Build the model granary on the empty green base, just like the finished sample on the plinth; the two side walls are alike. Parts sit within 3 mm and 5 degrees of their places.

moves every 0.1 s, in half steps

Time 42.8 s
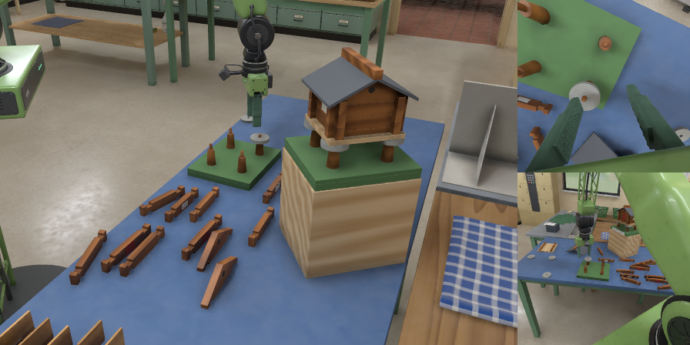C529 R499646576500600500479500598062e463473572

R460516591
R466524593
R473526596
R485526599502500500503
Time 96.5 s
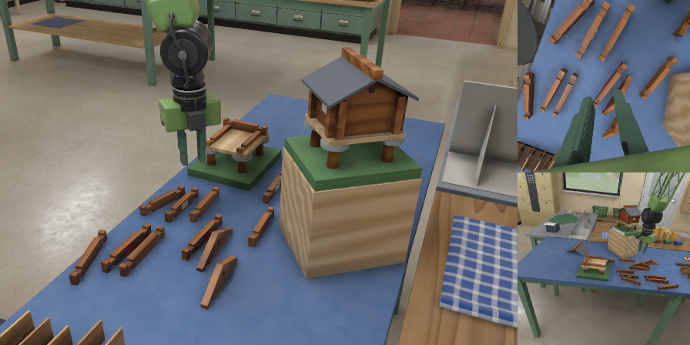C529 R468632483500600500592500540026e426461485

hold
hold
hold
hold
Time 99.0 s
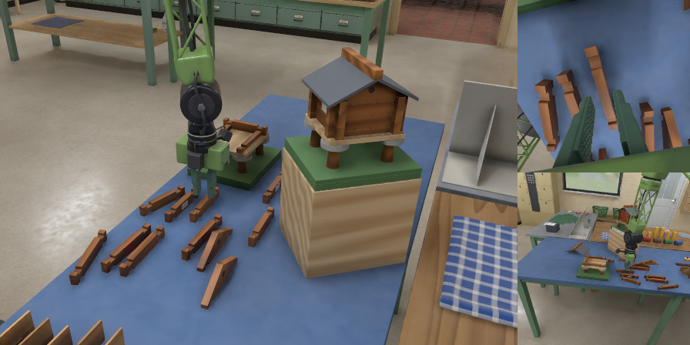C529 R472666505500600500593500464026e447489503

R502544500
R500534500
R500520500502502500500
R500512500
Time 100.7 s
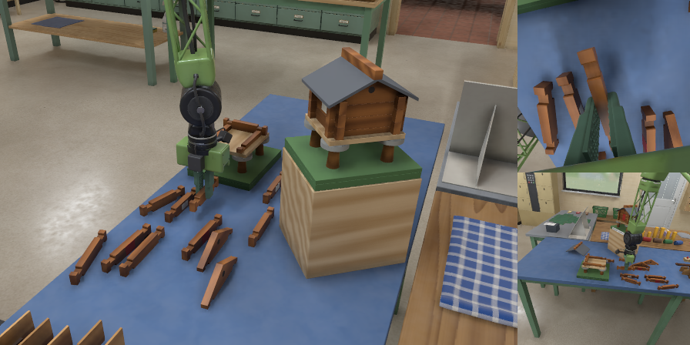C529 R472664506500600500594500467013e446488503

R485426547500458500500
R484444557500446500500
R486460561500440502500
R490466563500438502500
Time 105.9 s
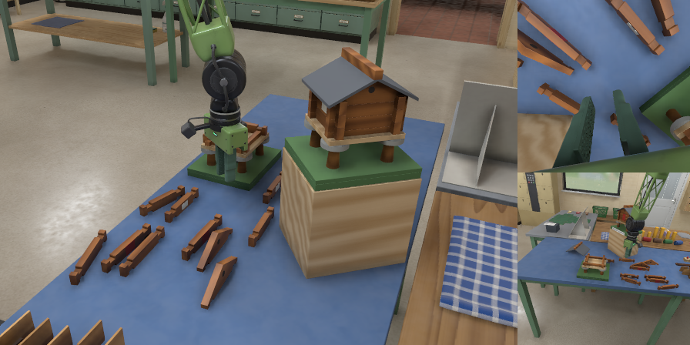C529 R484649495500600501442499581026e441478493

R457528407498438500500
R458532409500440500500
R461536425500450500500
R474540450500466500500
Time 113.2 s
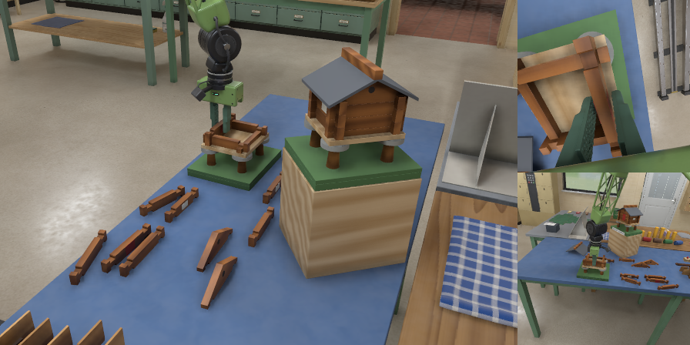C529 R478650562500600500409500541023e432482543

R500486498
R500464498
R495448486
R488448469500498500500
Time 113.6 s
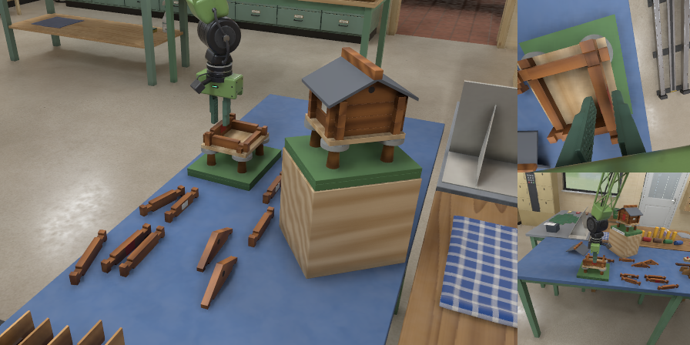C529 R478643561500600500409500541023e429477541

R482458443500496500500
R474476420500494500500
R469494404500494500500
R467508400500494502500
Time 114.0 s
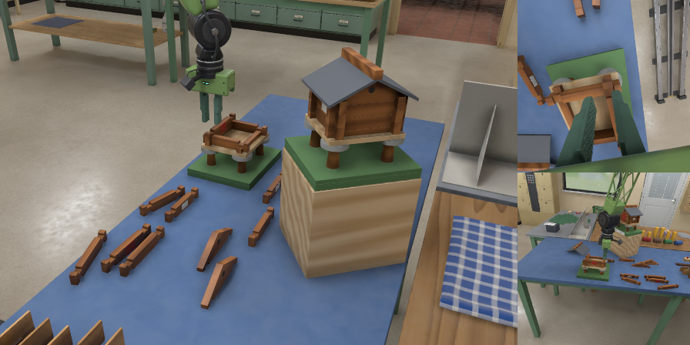C529 R473637545500600500407500538023e427469530

R465514400500492502500
R465520398500492500500
R463522398500492500500
R459522401498494500500
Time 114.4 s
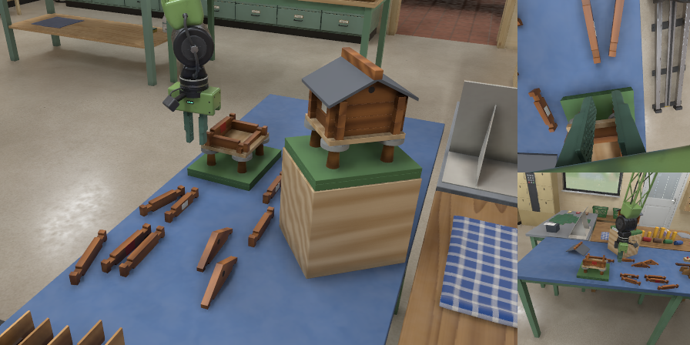C529 R465641523500600501405500532023e430468515

R455522405498494500500
R451520407500492500500
R447522405500492502503
R443522408500492502500
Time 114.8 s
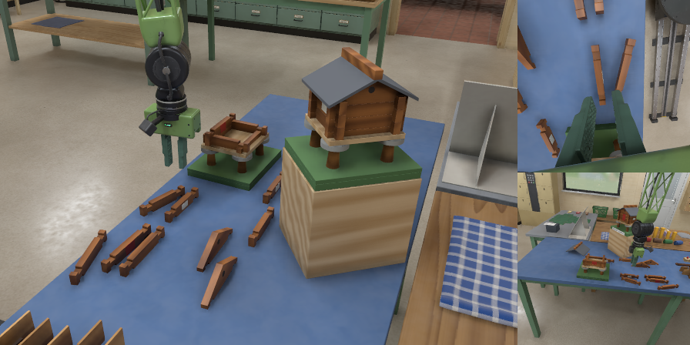C529 R455646502500600500404500527026e433469500

R442522412500492500500
R438520414498494500500
R434520416500494500500
R432522419500492500500
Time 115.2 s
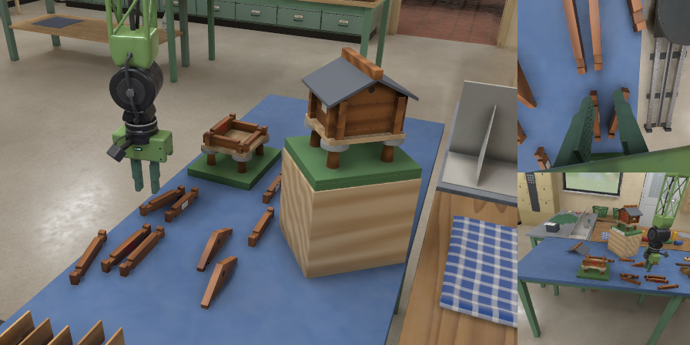C529 R442651483500600500402500522026e436472483

R430522419500492500500
R430522419500494500500
R430522421500494500500
R433526425498492502500
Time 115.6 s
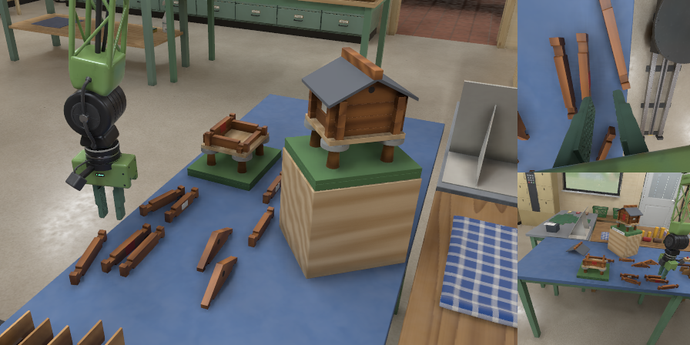C529 R427655465501600501401500516026e437477463

R444534438498494502500
R463538458
R480530477500498500500
R493514492
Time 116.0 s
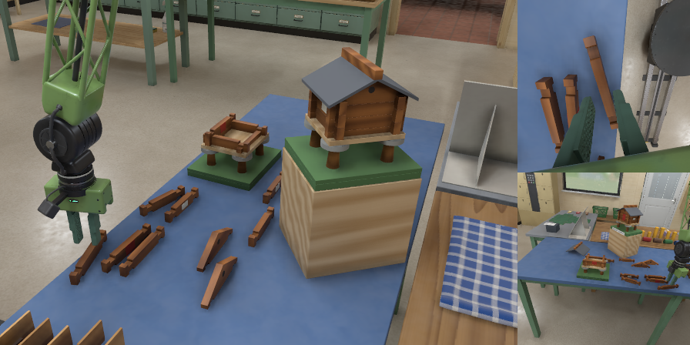C529 R418663455500600500401500513026e440486448

hold
R500500500
hold
hold
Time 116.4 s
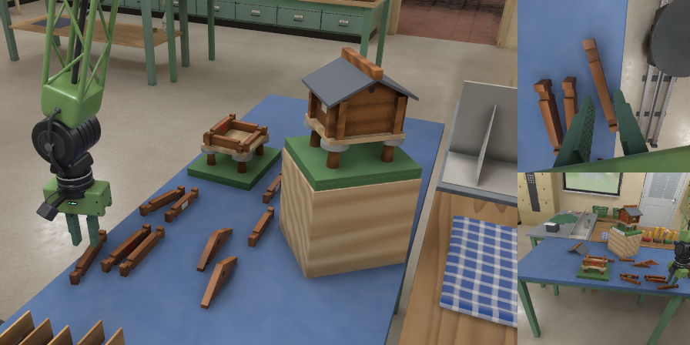C529 R418663455500600500401500513026e441487448

R500520502
R500540502
R502544500
R500534500
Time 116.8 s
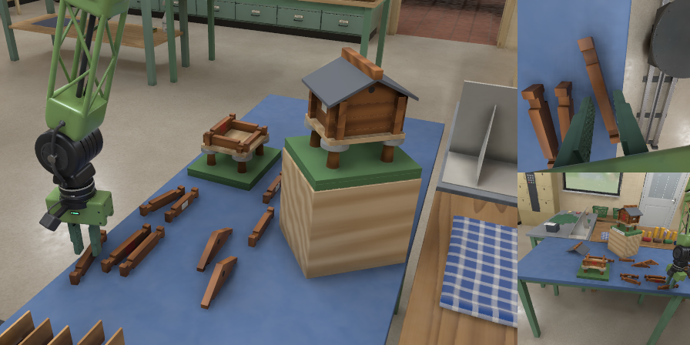C529 R418670455500600500401500513026e445494447

R500522500
R500514500
hold
hold
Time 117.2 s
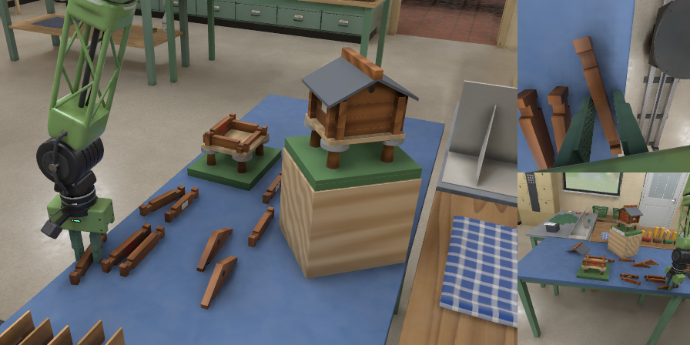C529 R418673455500600500401500513026e447498446

R500500500500500500474
hold
hold
hold
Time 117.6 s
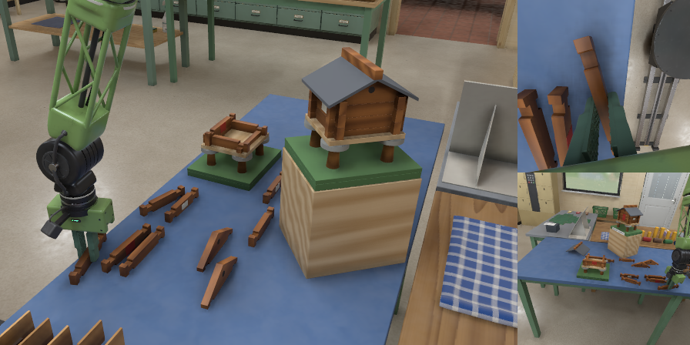C529 R418673455500600500401500513014e447498446

hold
hold
R502478502
R506456506
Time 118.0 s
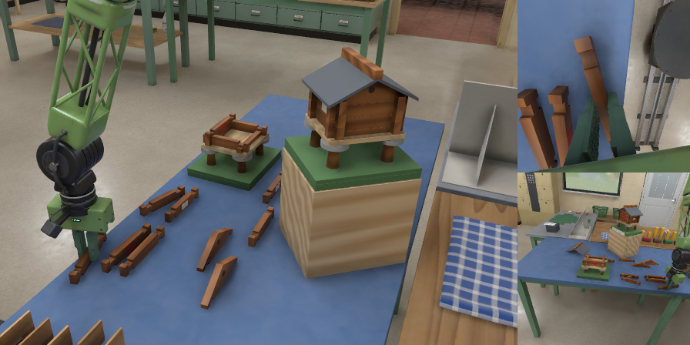C529 R418671455500600500401500513013e446496447

R521442519500502500500
R542444531500504500500
R559450548500504500500
R570458557500506500500
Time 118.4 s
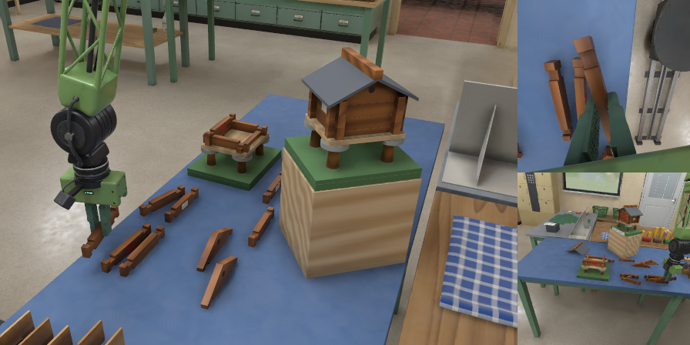C529 R426659462500600500401500515013e440481459

R579468563500506500500
R579472563500508500500
R579474563500508500500
R579474565500506500500
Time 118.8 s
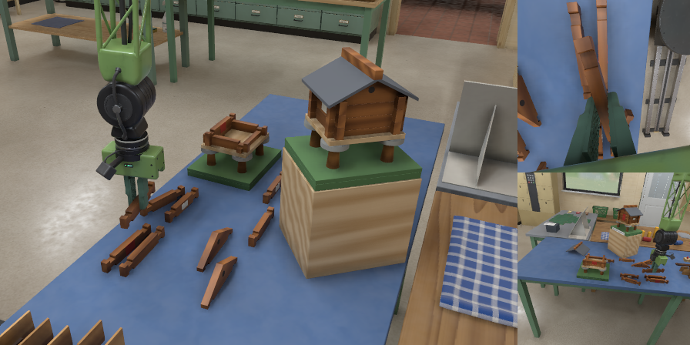C529 R443653476500600500402500520013e437474476

R577474567500506500500
R575472569500506498500
R573474571500508498500
R571474573500508500500
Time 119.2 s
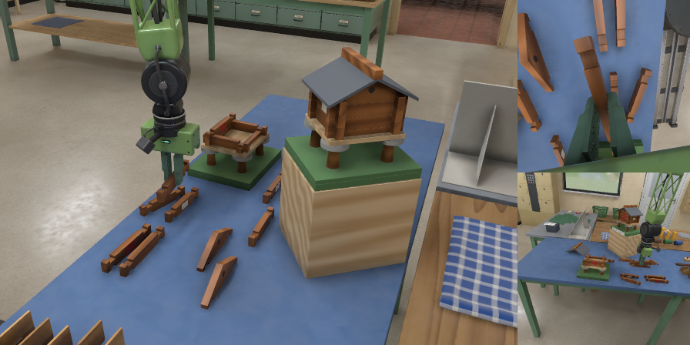C529 R459647491500600500403500526013e435471491

R568474577500506500500
R564474580500506498500
R562472580502506498500
R560472582502508500500
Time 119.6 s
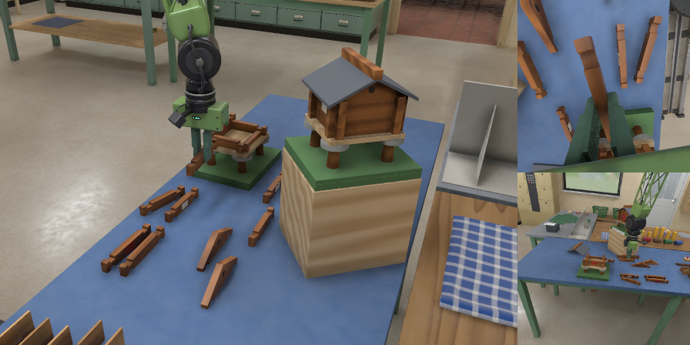C529 R473641508500600500405500530013e433469504

R556474584500508500500
R552476587500506500500
R552474587500506500500
R550474589502506498500
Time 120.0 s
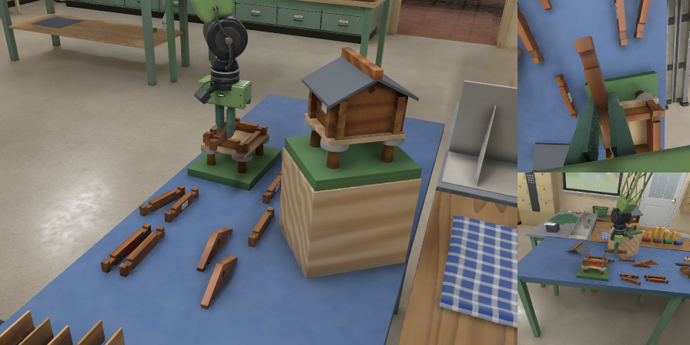C529 R485635527499600500406500535013e432470516

R550476591502506498500
R550482589500508500500
R546496581500508500500
R539510571
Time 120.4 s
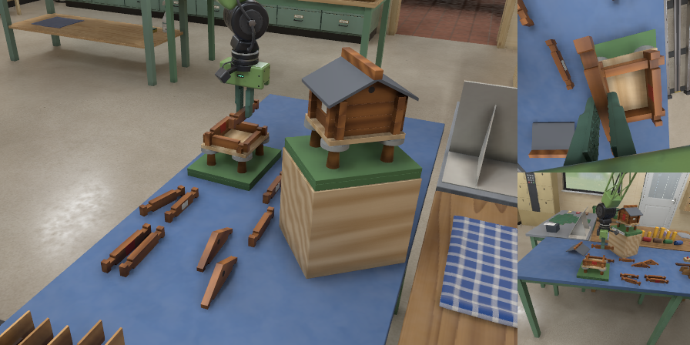C529 R495632546499600500409500540013e432474527

R525526546
R514534525500502500500
R507524508
hold
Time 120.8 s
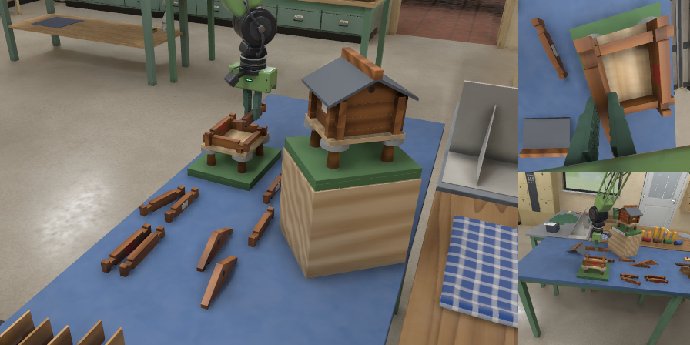C529 R499637553499600500409500542013e435480532

R498500500
hold
hold
hold
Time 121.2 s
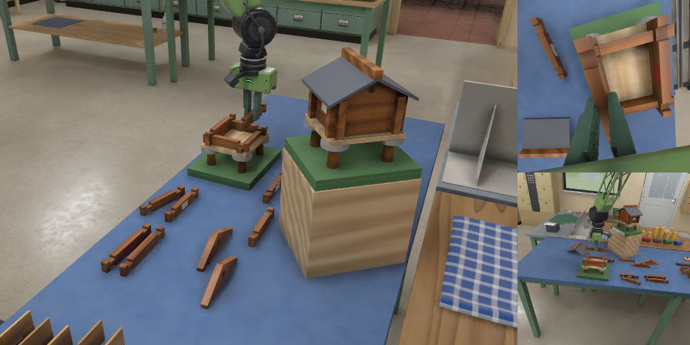C529 R499637553500600500409500542013e435480533

R500520498
R498540498
R500542498
R500530500
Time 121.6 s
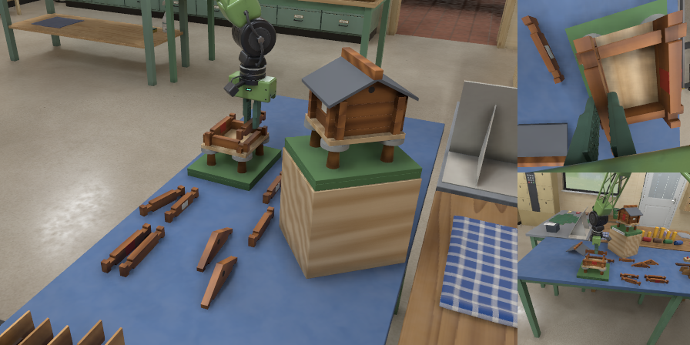C529 R499644553499600500409500542013e438484533

R500520500
R500518500
R500516500
R500516500
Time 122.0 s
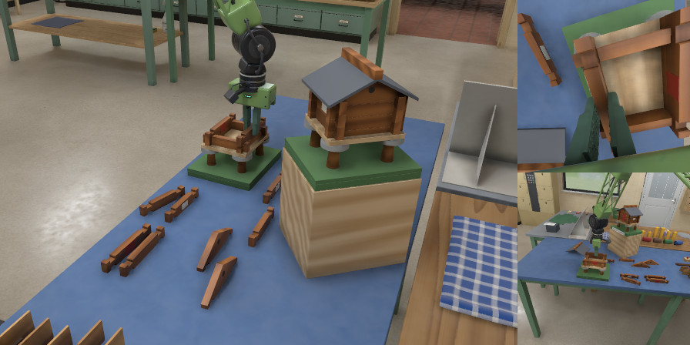C529 R498648553500600500409500542013e439487534

R500512500
hold
hold
hold
hold
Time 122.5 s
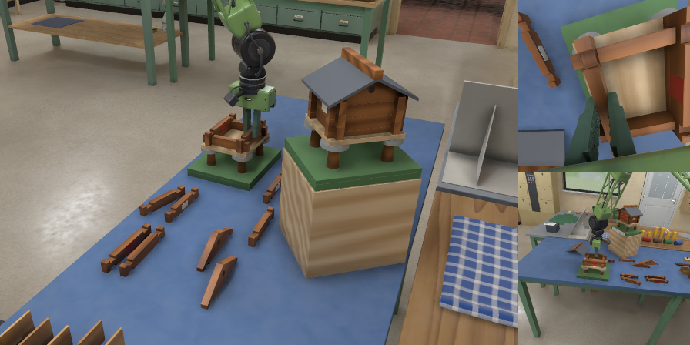C529 R498649553500600500409500542013e440488534

R500502500500500500510
hold
hold
hold
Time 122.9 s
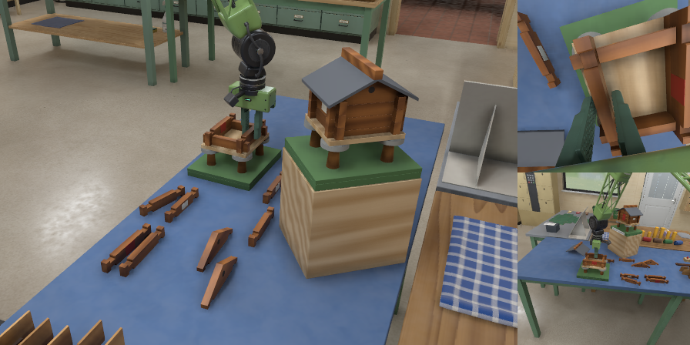C529 R498649553500600500409500542023e440488534

R500486500
R500464498
R505448490
R514448475
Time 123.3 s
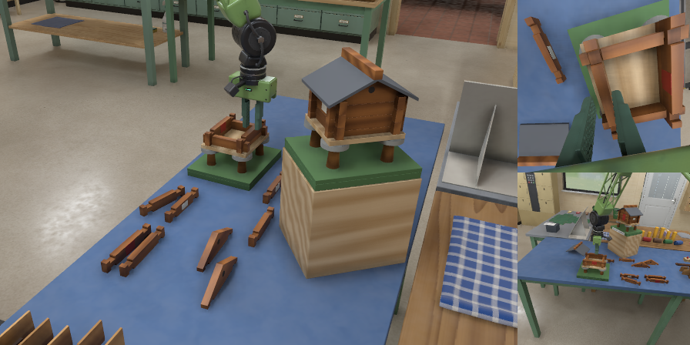C529 R499641552500600500409500542023e438484533

R525468454500498500500
R534494435500496500500
R541526423500496500503
R544548419500496500500
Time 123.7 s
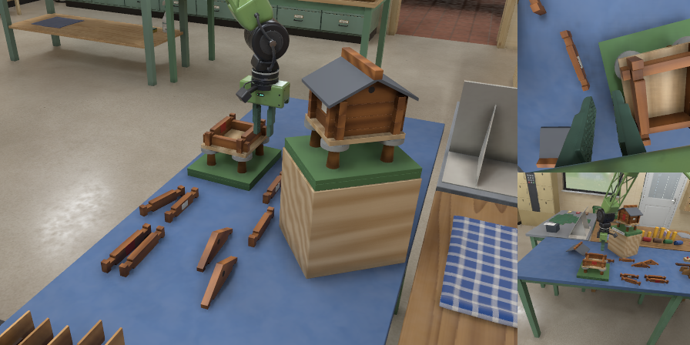C529 R507642537500600500408500539026e440484523

R539564427
R532582442500498500500
R521584460
R513570479500498498500
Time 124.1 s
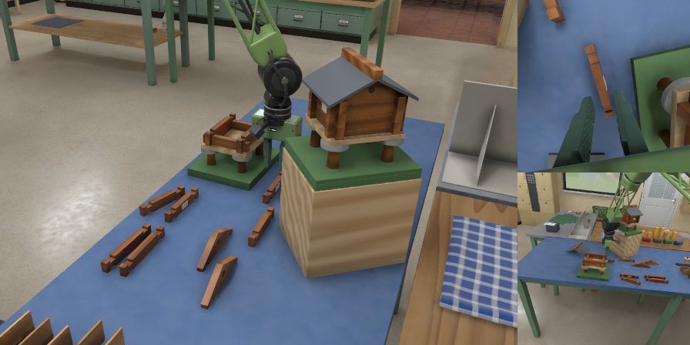C529 R513659526499600500408499538026e450498515

R503544492
R500520498
R500504500
hold
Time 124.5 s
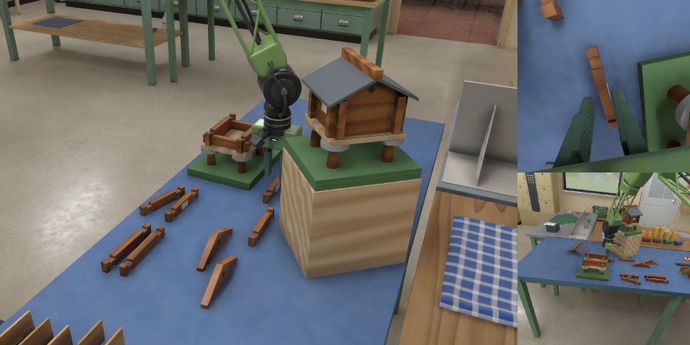C529 R514663526500600500407500537026e453502515

hold
R498520500
R498540500
R500544500
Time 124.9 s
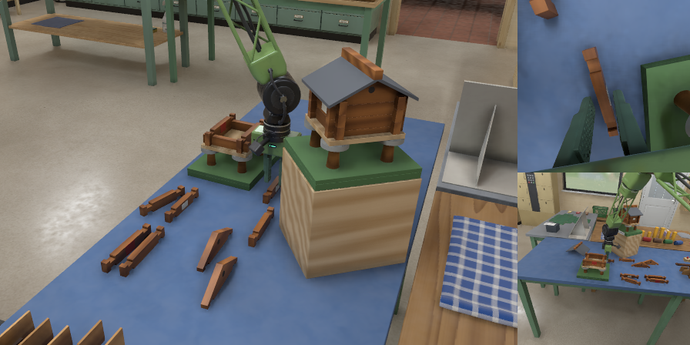C529 R514669526500600500407500537026e454505515

R500534500
R500520500
R500512500
hold
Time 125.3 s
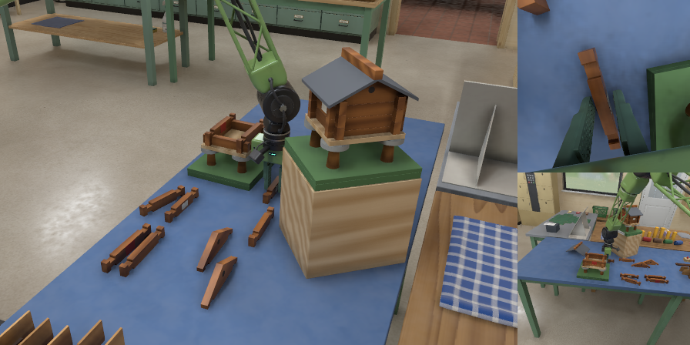C529 R514672526500600500407500537026e456509516

R500502500
R500502500500500500474
hold
hold
hold
